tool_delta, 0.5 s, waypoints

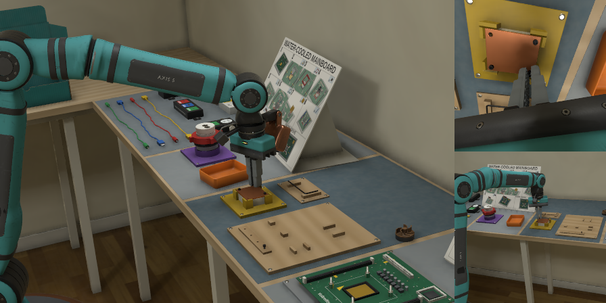R 8 727 1700, 0 100 0, -69 0 72, 5. Camera 763, -3 35 93, 100 8 0

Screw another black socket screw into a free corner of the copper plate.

R501500501500500643495
